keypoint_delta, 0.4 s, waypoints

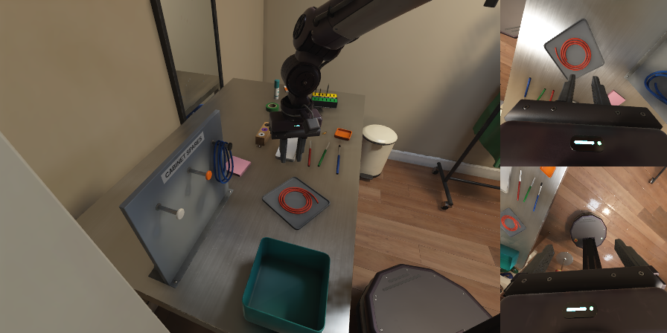R 583 89 650, 0 100 0, 95 0 31, 110. L 96 391 475, 0 100 0, -100 0 -9, 29. Camera 1413, -1 66 75, 100 2 0

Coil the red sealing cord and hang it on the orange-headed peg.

R501500500499500500499500500 L487599495500499505500499496
